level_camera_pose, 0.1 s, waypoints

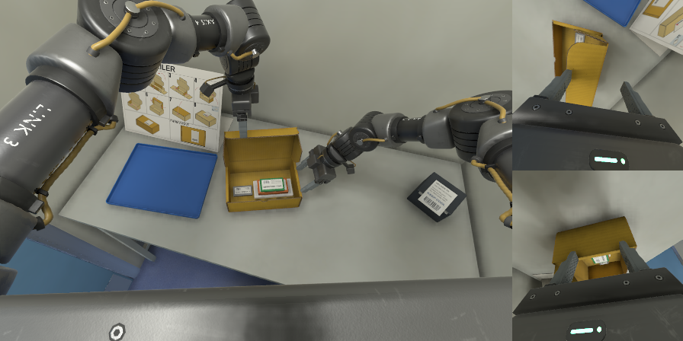R 157 739 426, -51 86 -4, 8 0 -100, 76. L -39 541 504, 0 100 -1, -7 1 100, 90. Base. Camera 826, 0 85 53, 100 0 0
R539685356449586496508500400076 L490635376500600499493501600090 B500500500

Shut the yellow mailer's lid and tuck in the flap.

R539686357450586496508500400076 L490642377500600500493500600090
